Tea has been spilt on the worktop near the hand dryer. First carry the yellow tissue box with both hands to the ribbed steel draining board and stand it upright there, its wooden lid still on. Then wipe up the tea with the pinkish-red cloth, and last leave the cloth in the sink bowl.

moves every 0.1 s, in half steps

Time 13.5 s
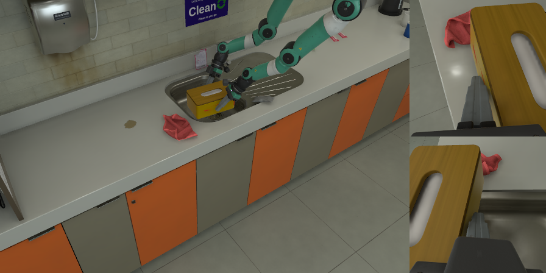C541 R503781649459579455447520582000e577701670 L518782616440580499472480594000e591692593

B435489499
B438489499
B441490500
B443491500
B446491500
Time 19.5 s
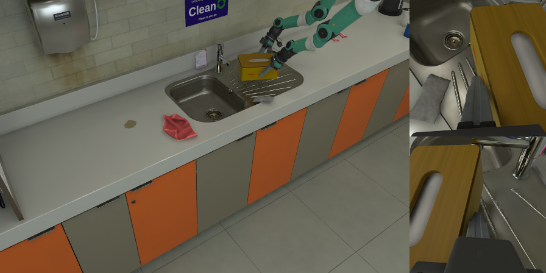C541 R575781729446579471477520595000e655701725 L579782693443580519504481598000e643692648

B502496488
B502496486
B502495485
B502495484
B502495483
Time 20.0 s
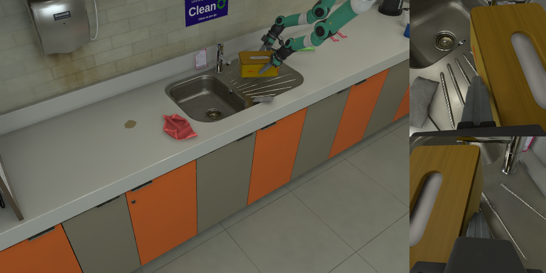C541 R577781737445579474482520596000e657701728 L579782701444580522510481598000e642692652

B502495483
B502495484
B502496485
B502496486
B501496487
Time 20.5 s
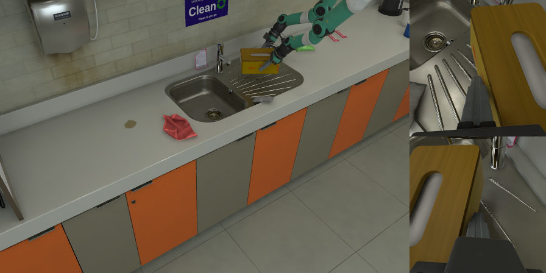C541 R581781744443579477488520597000e660701732 L581782709445580525515481597000e640692656

B501497489
B501498492
B501498495
B500499497
B500499497
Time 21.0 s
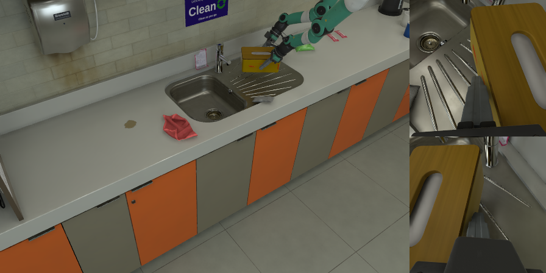C541 R582781748443579478490520598000e661701733 L581782712446580526518481596000e639692658

B501498494
B502497490
B502497489
B501497491
B500498495
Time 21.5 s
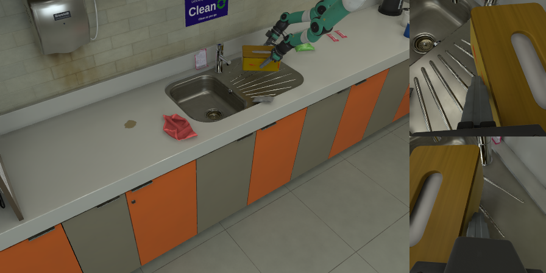C541 R584781752442579480493520598000e663701735 L582782716447580528521481596000e639692661

hold
hold
hold
hold
R500504488 L498494515e501504502
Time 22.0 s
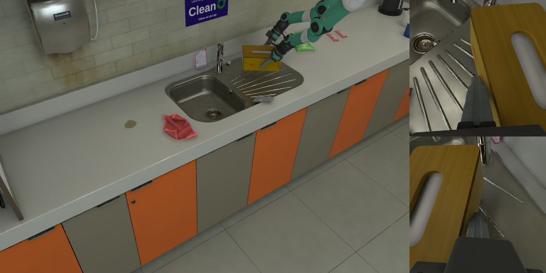C541 R585781752442579480493520598000e663701735 L583782716447580528521481596000e639692661

R500516488e500516500 L498506515e501516502
R502534487e500532500 L498524515e499530503
R503552489e497544502 L498542515e491528519
R503562489e493546504 L499552517e481518535
R501560490e493548504 L499552517e484526528
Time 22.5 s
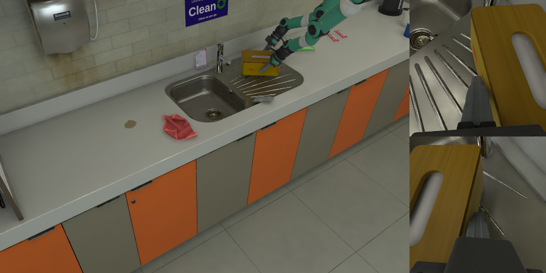C541 R585791752442579480493520598000e663708736 L582792716447580528521480596000e637696664

R501554490e498550501 L500546516e494542510
R500542488e504552495 L499536517e514568480
R501526490e508542493 L499518517e520566467
hold
hold
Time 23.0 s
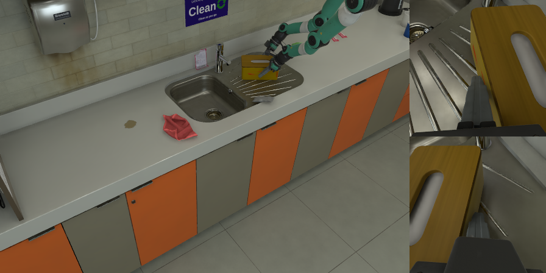C541 R584798752442579480493519598000e663718735 L582799717446580528521480596000e639709661

hold
hold
R503502498 L499496503
R505502509 L498496489
R505502520 L497496479
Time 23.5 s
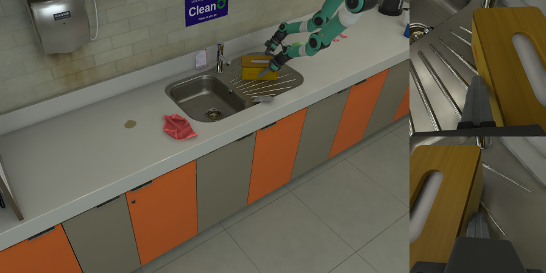C541 R585798753443579478492521597000e663717736 L582798716447579530522479595000e640710658

R503502528 L500498472
R502500522500500500500 L499500479
hold
hold
R498500501
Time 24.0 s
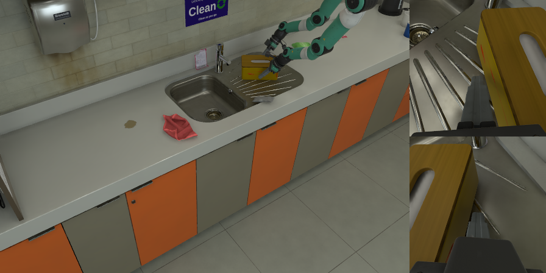C541 R585798757443579478492521597000e661716739 L582798713447579530522478595000e642714652

hold
hold
hold
R500490500e502492499 L499490498e500492500
R500476500e502476499 L499474498e500476500
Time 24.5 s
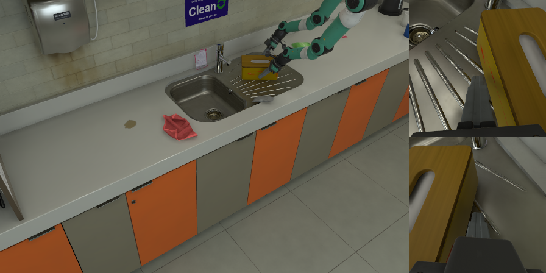C541 R585797757443579478492521597000e661716739 L582797713447579530522479595000e642713652

R500458500e503460498 L500456500e502462496
R500444500e506456494 L500444500e505456492
R500440500e506454494 L502442499e505456492
R502446499e503452498 L502448499e502454496
R500452500e500452500 L500452500e500450500
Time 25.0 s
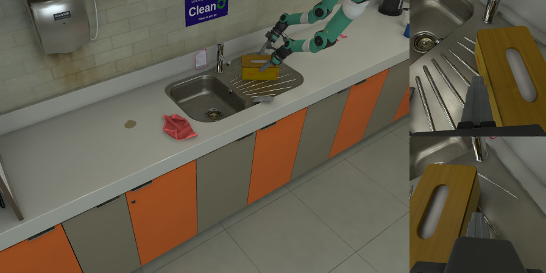C541 R585785757443579478492521597000e662706738 L582786712447579530522478595000e643704651

R500454500e500452500 L500452500e499452503
R500460500e495450503 L500458500e497448506
R500474500e492458507 L500474500e493454511
R500490500
hold
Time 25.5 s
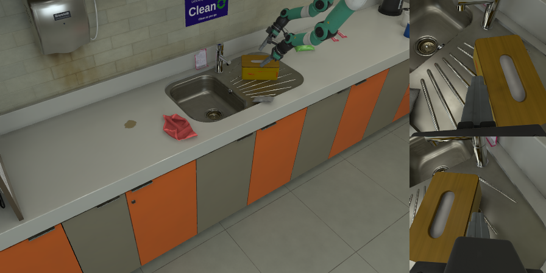C541 R585778757443579478492521597000e661696739 L582778713447579530522479595000e642693652

hold
hold
hold
B500501500
B503507504
